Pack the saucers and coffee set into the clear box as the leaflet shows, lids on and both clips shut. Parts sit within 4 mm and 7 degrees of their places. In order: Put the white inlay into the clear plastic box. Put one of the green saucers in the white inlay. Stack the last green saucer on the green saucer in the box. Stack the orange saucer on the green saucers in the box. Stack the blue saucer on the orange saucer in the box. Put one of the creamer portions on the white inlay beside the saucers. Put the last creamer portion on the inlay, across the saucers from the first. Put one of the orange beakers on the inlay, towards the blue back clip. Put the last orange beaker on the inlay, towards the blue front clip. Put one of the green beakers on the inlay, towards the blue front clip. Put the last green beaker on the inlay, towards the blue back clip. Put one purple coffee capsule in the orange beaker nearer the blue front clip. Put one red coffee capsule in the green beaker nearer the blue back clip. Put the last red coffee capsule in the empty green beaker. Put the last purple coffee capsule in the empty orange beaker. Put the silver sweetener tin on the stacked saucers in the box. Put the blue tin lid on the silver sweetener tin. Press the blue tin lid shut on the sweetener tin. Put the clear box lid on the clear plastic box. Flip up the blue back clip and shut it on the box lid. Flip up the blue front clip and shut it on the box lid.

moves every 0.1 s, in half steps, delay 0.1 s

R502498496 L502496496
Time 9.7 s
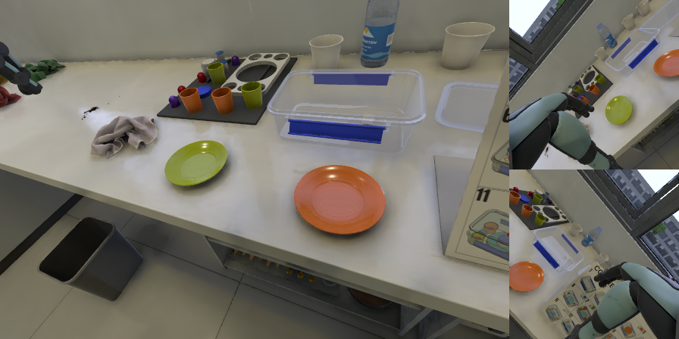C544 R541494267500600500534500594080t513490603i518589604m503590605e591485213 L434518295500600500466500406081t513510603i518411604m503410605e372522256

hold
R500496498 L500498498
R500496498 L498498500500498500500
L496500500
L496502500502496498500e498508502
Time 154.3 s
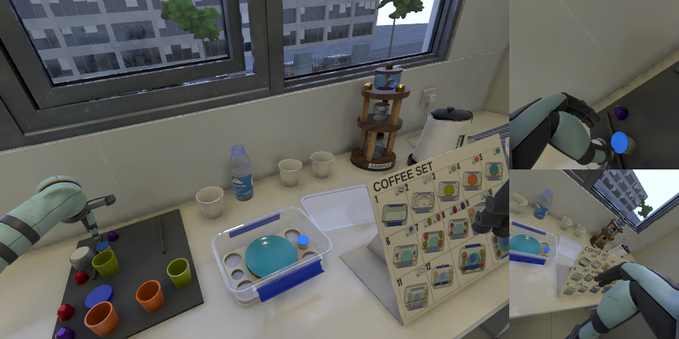C531 R540541275500600500537500593080t513490603i518589604m503590605e597494217 L378613369500600499566500425039t513487605i518435606m503435605e377575279

L500544496502500500500t500502500i500497500m500498500
L500550496
L500546496
L500538496
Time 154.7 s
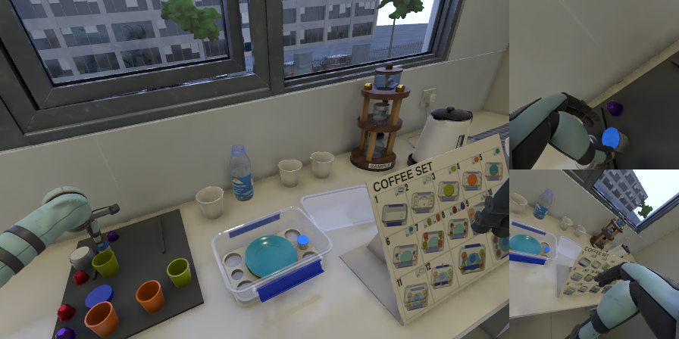C531 R540541275500600500537500593080t513490603i518589604m503590605e597494217 L378622369500600500566500425043t513488605i518433606m503433605e378580278

L500528498
L502512498
hold
hold
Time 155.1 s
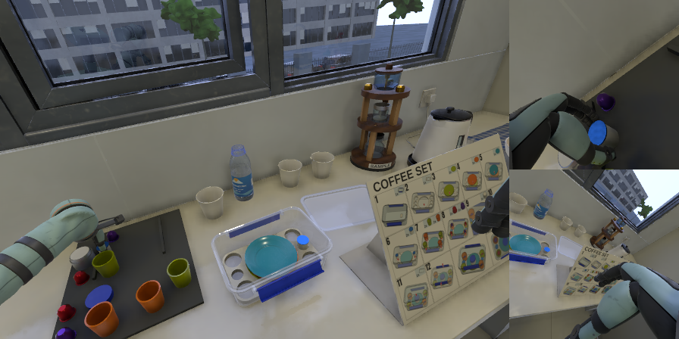C531 R540541275500600500537500593080t513490603i518589604m503590605e597494217 L378628369500600500566500425044t513489605i518432606m503433605e379582277

hold
Lt500494500i500505500m500505500
hold
Lt500494500i500505500m500505500
Lt500494500i500506500m500505500
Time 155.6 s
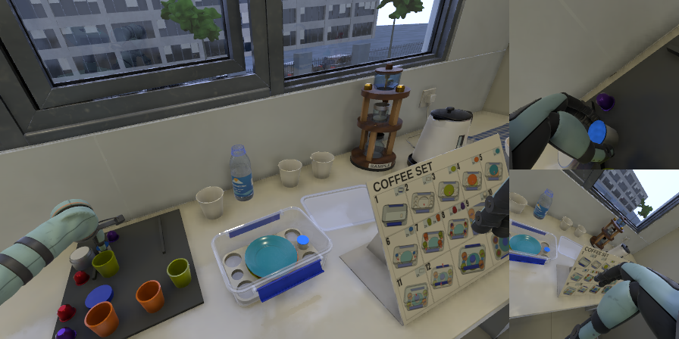C531 R540541275500600500537500593080t513490603i518589604m503590605e597494217 L378628369500600500566500425034t513483605i518437606m503437605e379582277

Li500506500m500505500
Lt500495500i500506500m500505500
Lt500494500i500507500m500505500
Lt500499500i500501500m500505500
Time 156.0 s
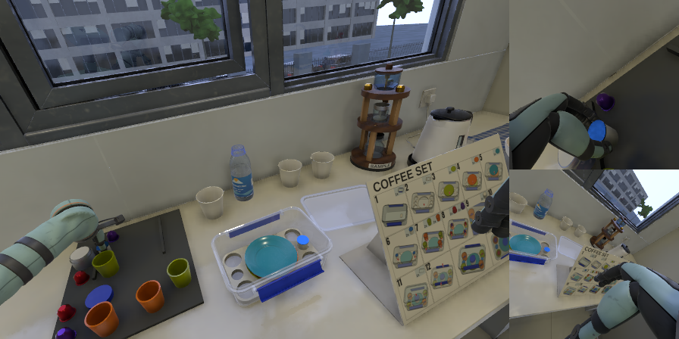C531 R540541275500600500537500593080t513490603i518589604m503590605e597494217 L378628369500600500566500425025t513480605i518442606m503443606e379582277

Lt500496499i500504499m500501500
Lt501492498i500506498m500501499
Lt501489497i500507498
Lt501490498m500502499
L500480496t501492498i499506499
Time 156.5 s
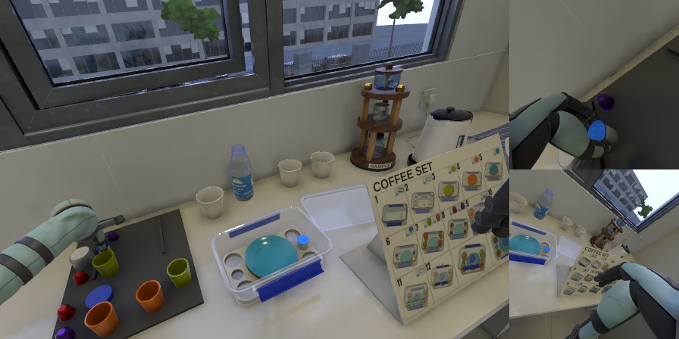C531 R540541275500600500537500593080t513490603i518589604m503590605e597494217 L378628369500600500566500425024t513479605i518443606m503443605e379582277

L500452496500500498500t501494499i499505499m500502499
L516430495500504498500
L542416494500508500500
L566414492500512500500
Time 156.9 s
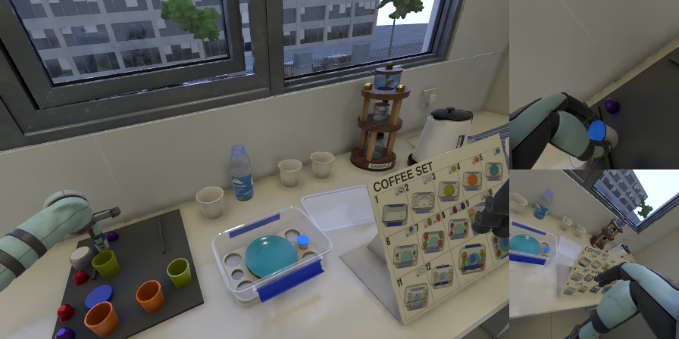C531 R540541275500600500537500593080t513490603i518589604m503590605e597494217 L381617369501600500565500424024t513480605i518443606m503443605e377576278

L582424491500516500500t500492498i500506498
L594440493500518500500t501491498
L602454492500518500500
L608468492500518498500i499506499
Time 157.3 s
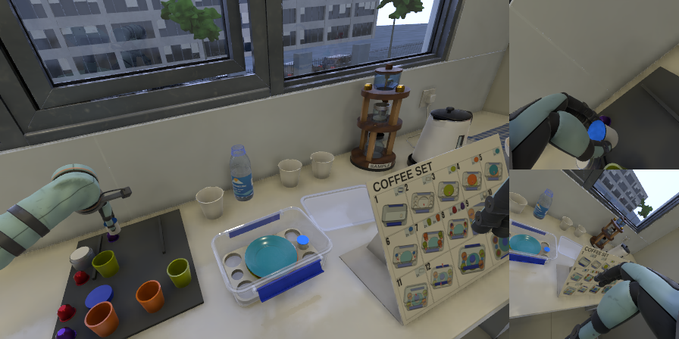C531 R540541275500600500537500593080t513490603i518589604m503590605e597494217 L399603368500600500555500416024t512479605i518443605m503443605e379571283

L610478490500520498500
L612486490500520500500
L614492490500518498500
L612494492500518498500e554528546
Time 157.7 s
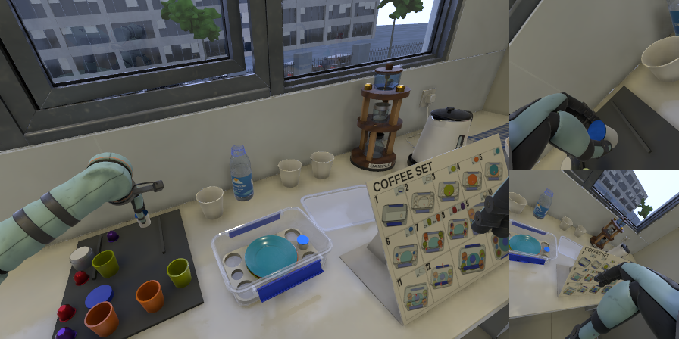C531 R540541275500600500537500593080t513490603i518589604m503590605e597494217 L423600368500600500543501410024t513479605i518443606m503443605e386572292

L612496492500518498500e560530546
L612496490500518500500e566526546
L612494490500518500500
L612494490500518498500
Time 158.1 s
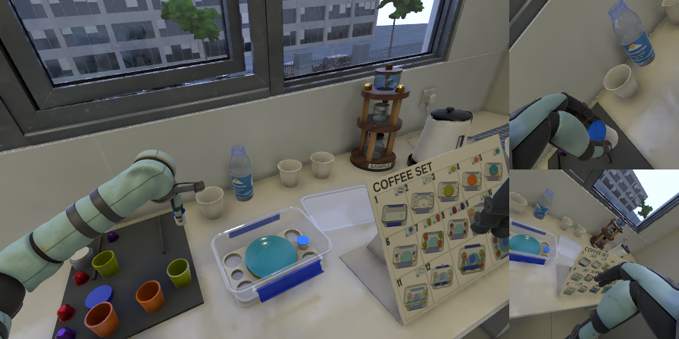C531 R540541275500600500537500593080t513490603i518589604m503590605e597494217 L448600367500600500530500405024t513479605i517443606m503443605e400578302

L612496490500518498500
L598496490500516498500
L576496491500512500500
L548496494500508500500
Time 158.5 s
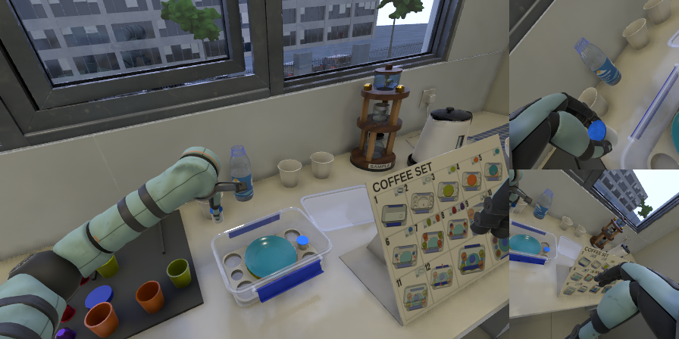C531 R540541275500600500537500593080t513490603i518589604m503590605e597494217 L470600366500600500518500402024t513479605i517443606m503443605e413580309

L520496495
hold
L500496498502500498500
L500496498
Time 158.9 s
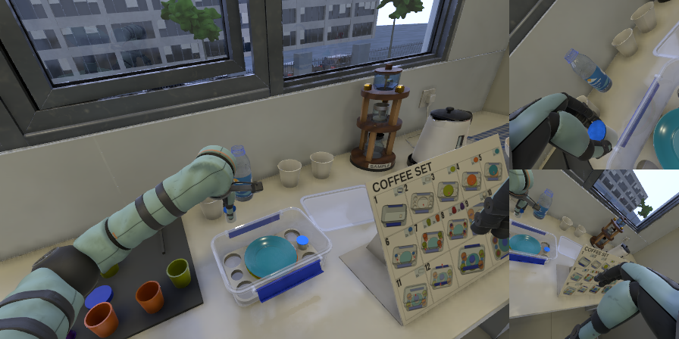C531 R540541275500600500537500593080t513490603i518589604m503590605e597494217 L475599366500600500516500401024t513479605i517443606m503443605e415580310

hold
R500494496 L500498498
R500488496e498490498 L500500498e506502496
R500480496e496480494 Le506496490
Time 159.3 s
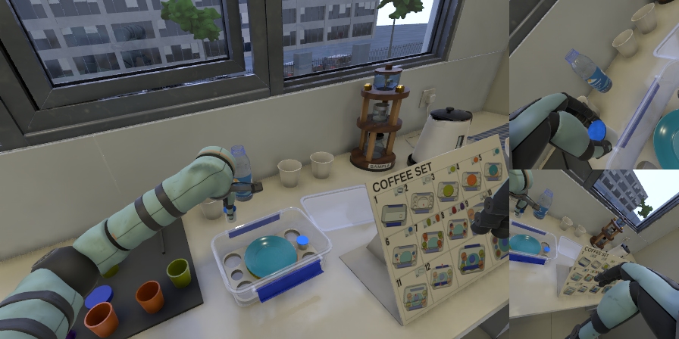C531 R540541275500600500537500593080t513490603i518589604m503590605e596493216 L475600366500600500516500401024t513479605i517443606m503443605e415581310

R498472494e496472494 Le505488486
R498468494502500500500e496466494 Le505482484
R500464496e494462492 Le505478482
R502462498e494460492 Le505476482
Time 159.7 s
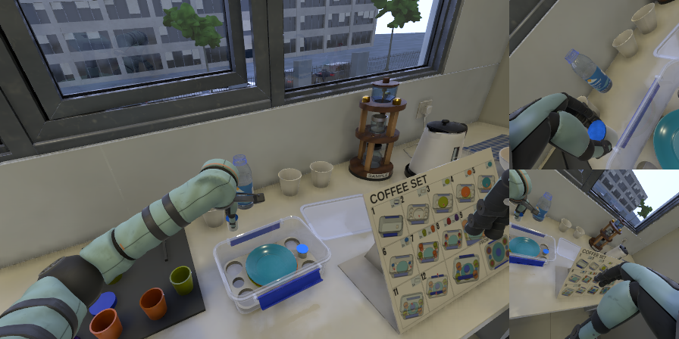C529 R541542279500600501538499593080t513490603i518589604m503590605e597494218 L477608371501600500515500401024t513479605i517443606m503443605e418585311

R502462498e494460494 Le505474482
R502464498e496462496 Le505474484
R500466500e496466498 L500498498500500500500e505476486
R500470500e496472498 L500496498e506480488
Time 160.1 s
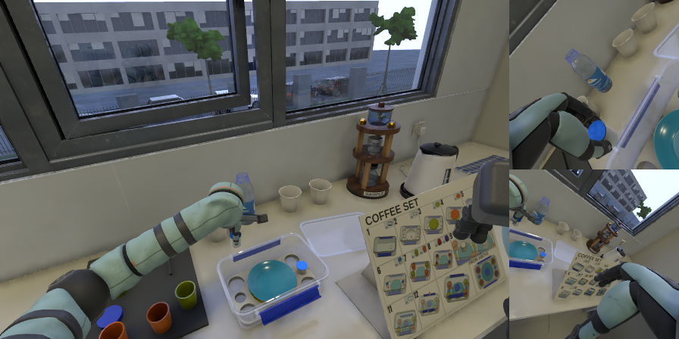C527 R544545284500600501538499593080t513490603i518589604m503590605e598495221 L479619376500600500515500401024t513479605i517443606m503443605e421589313

R502478500e496478498 Le504484492
R502486500498500500500e498486500 L500496496
hold
hold
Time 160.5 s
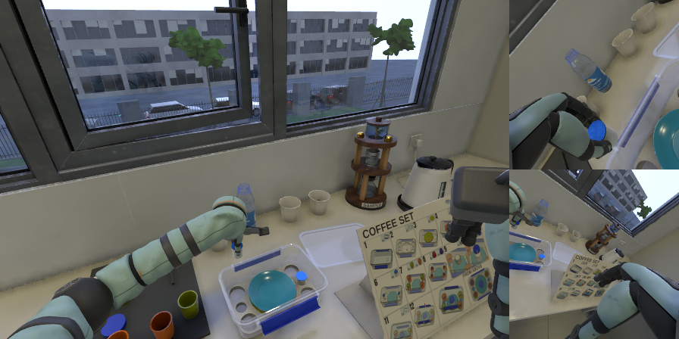C526 R545546288500600500538500593080t513490603i518589604m503590605e598497223 L481624379500600500515500401024t513479605i517443606m503443605e422592314

hold
hold
hold
B500498502
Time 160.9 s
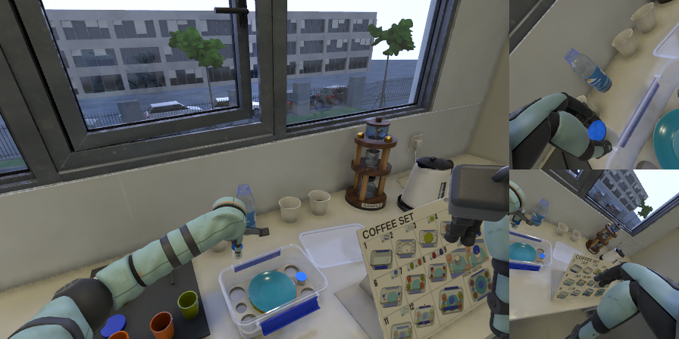C526 R545546287500600500538500593080t513490603i518589604m503590605e598497223 L481624379500600500515500401024t513479605i517443606m503443605e422592314

Lt500492498i500507498 B500489509
B499475521
B499461532
L512490492 B500450540
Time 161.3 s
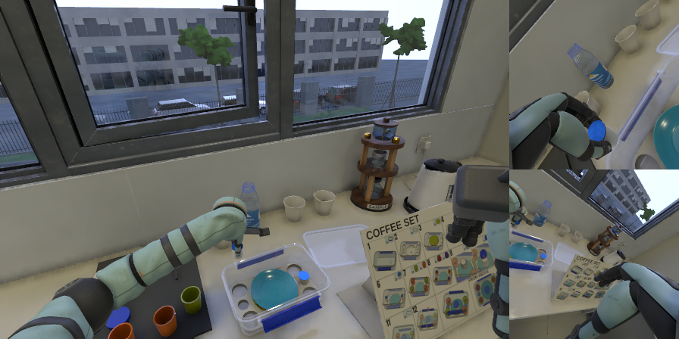C526 R546546287501600500538500593080t513490603i518589604m503590605e601497221 L482624378501600500515500401024t512480605i518443605m503443605e425592313

B500444545
B500442548
B500445546
B500451541
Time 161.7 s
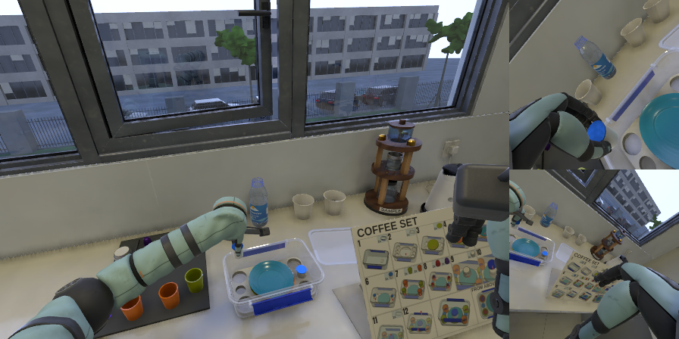C526 R545546288500600500538500593080t513490603i518589604m503590605e597497224 L480623379500600500515500401024t512480605i518443605m503443605e421592315

B500461532
B500474521
B500489509
hold
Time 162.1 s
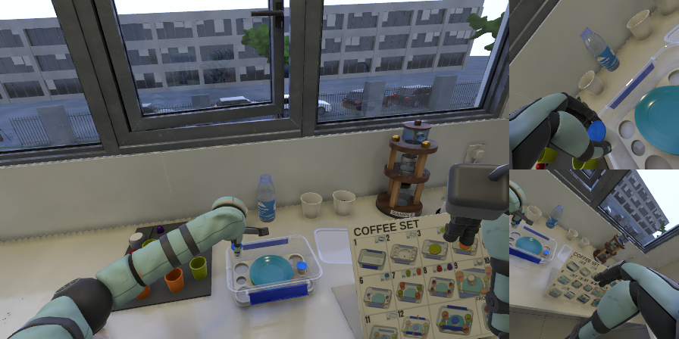C526 R544546288500600500538500593080t513490603i518589604m503590605e595497224 L479623379500600500515500401024t512480605i518443605m503443605e420592315

hold
L496518504498500498500 B500500500
L504540504496502496500t502491499
L506560502
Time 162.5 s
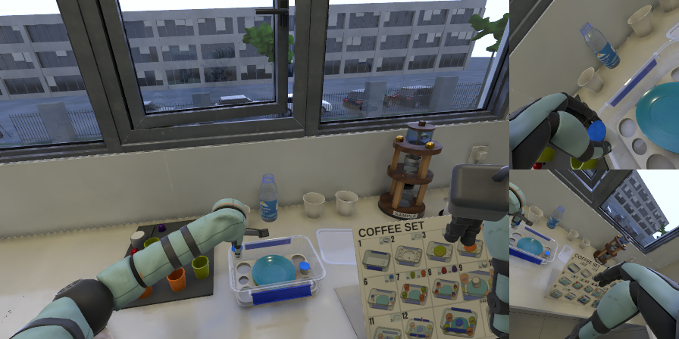C526 R545546287500600500538500593080t513490603i518589604m503590605e599497223 L481629380502600498514498401024t512480605i518443605m503443605e423593313

L502576502498502498500
L498578502
L498570500500500498500
L498552498
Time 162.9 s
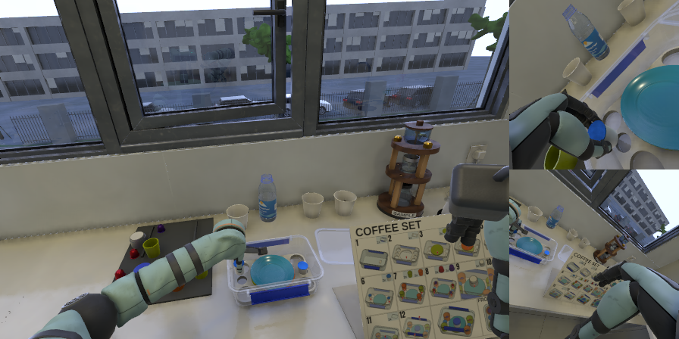C526 R545546287500600500538500593080t513490603i518589604m503590605e598497223 L481646381503600497514496401024t512479605i518443605m503443605e424600310

L500534498
L502526496t502492498i500506499
L502522496t502493498i500505499
L498516498t501493498
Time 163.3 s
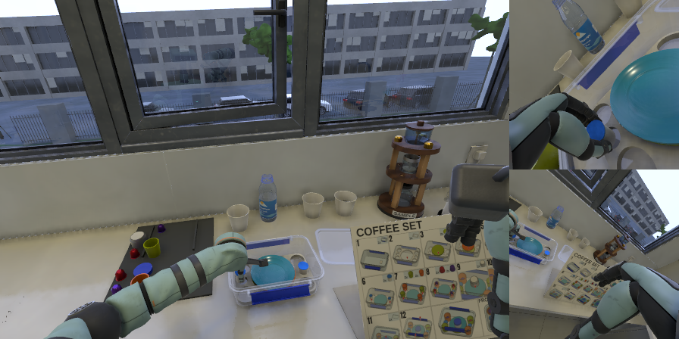C526 R545546287500600500538500593080t513490603i518589604m503590605e598497223 L481653381503600497514497401023t514479605i518444605m503443605e426602310

Lt500493498
Lt499492498i499504499m500503499
hold
L498496498
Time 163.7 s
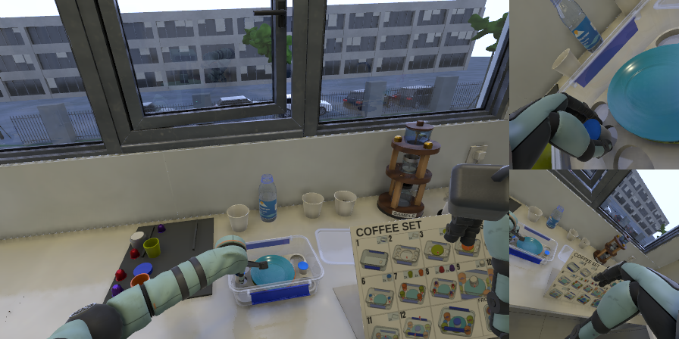C526 R545546288500600500538500593080t513490603i518589604m503590605e598497223 L481653381504600497513497401022t514479604i518445605m503443605e426602309

L498486498
L500476498
L500468498t499494499i500502499
L500470498
